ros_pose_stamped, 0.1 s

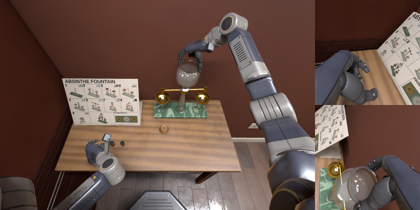R 660 -151 387, 0 0 -100, 59 81 0, 84, tips 14 -2 125, 24 97 126, 7 97 126, -9 40 60, -21 40 55. L 373 262 175, 71 0 -71, 0 -100 0, 26, tips 15 -18 124, 15 -75 126, 6 -44 74, -10 -40 66, -22 -39 60. Base. Head 0 54. Camera 108 0 834, 59 0 -81, 0 -100 0
right_pose: {position: {x: 0.6603, y: -0.1508, z: 0.3866}, orientation: {x: -0.310, y: -0.951, z: 0.001, w: 0.002}}
right_gripper: {position: 0.0844}
right_thumb: {thumb_x: 0.0144, thumb_y: -0.0022, thumb_z: 0.1253}
right_index: {index_x: 0.0238, index_y: 0.0970, index_z: 0.1258}
right_middle: {middle_x: 0.0066, middle_y: 0.0972, middle_z: 0.1255}
right_ring: {ring_x: -0.0094, ring_y: 0.0401, ring_z: 0.0603}
right_little: {little_x: -0.0208, little_y: 0.0397, little_z: 0.0548}
left_pose: {position: {x: 0.3726, y: 0.2624, z: 0.1750}, orientation: {x: 0.924, y: 0.000, z: 0.381, w: 0.002}}
left_gripper: {position: 0.0261}
left_thumb: {thumb_x: 0.0154, thumb_y: -0.0182, thumb_z: 0.1241}
left_index: {index_x: 0.0151, index_y: -0.0749, index_z: 0.1257}
left_middle: {middle_x: 0.0062, middle_y: -0.0436, middle_z: 0.0743}
left_ring: {ring_x: -0.0100, ring_y: -0.0404, ring_z: 0.0658}
left_little: {little_x: -0.0215, little_y: -0.0390, little_z: 0.0595}
base: {forward: 0.0000, left: 0.0000, turn_left: 0.000}
head: {pan: 0.002, tilt: 0.941}

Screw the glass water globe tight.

right_pose: {position: {x: 0.6593, y: -0.1496, z: 0.3873}, orientation: {x: -0.511, y: -0.860, z: 0.000, w: 0.002}}
right_gripper: {position: 0.0694}
right_thumb: {thumb_x: 0.0155, thumb_y: 0.0088, thumb_z: 0.1264}
right_index: {index_x: 0.0234, index_y: 0.0921, index_z: 0.1264}
right_middle: {middle_x: 0.0065, middle_y: 0.0912, middle_z: 0.1257}
right_ring: {ring_x: -0.0095, ring_y: 0.0406, ring_z: 0.0576}
right_little: {little_x: -0.0206, little_y: 0.0396, little_z: 0.0539}
left_pose: {position: {x: 0.3723, y: 0.2622, z: 0.1752}, orientation: {x: 0.924, y: 0.000, z: 0.381, w: 0.002}}
left_gripper: {position: 0.0258}
left_thumb: {thumb_x: 0.0155, thumb_y: -0.0182, thumb_z: 0.1241}
left_index: {index_x: 0.0150, index_y: -0.0750, index_z: 0.1256}
left_middle: {middle_x: 0.0066, middle_y: -0.0438, middle_z: 0.0736}
left_ring: {ring_x: -0.0101, ring_y: -0.0404, ring_z: 0.0658}
left_little: {little_x: -0.0213, little_y: -0.0390, little_z: 0.0596}
base: {forward: 0.0000, left: -0.0001, turn_left: 0.000}
head: {pan: 0.005, tilt: 0.941}
